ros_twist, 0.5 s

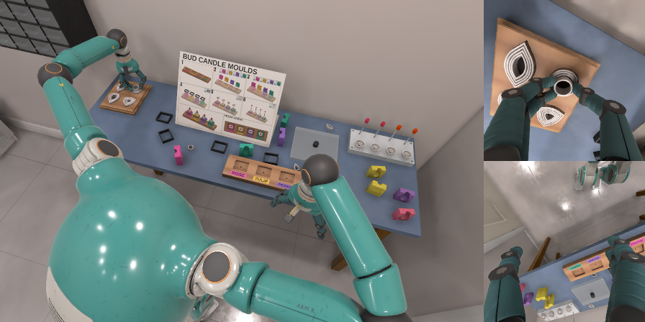R 332 -280 211, 0 0 -100, 0 100 0, 126, tips 0 -75 146, 12 74 147, -12 74 147. L 455 636 43, 2 -1 -100, 72 -70 2, 23, tips 0 20 146, 12 -21 146, -12 -19 147. Base. Camera -8 -343 929, 44 34 -83, 64 -76 3

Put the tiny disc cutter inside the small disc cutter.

right_twist: {linear: {x: 0.000, y: 0.000, z: 0.000}, angular: {x: 0.00, y: 0.00, z: 0.00}}
right_gripper: {position: 0.126}
right_thumb: {thumb_x: 0.000, thumb_y: 0.000, thumb_z: 0.000}
right_index: {index_x: 0.000, index_y: 0.000, index_z: 0.000}
right_middle: {middle_x: 0.000, middle_y: 0.000, middle_z: 0.000}
left_twist: {linear: {x: -0.004, y: -0.019, z: 0.039}, angular: {x: 0.00, y: 0.00, z: 0.00}}
left_gripper: {position: 0.038}
left_thumb: {thumb_x: 0.000, thumb_y: 0.014, thumb_z: 0.000}
left_index: {index_x: 0.000, index_y: -0.009, index_z: 0.000}
left_middle: {middle_x: 0.000, middle_y: -0.013, middle_z: 0.000}
cmd_vel: {linear: {x: 0.000, y: 0.000}, angular: {z: 0.000}}
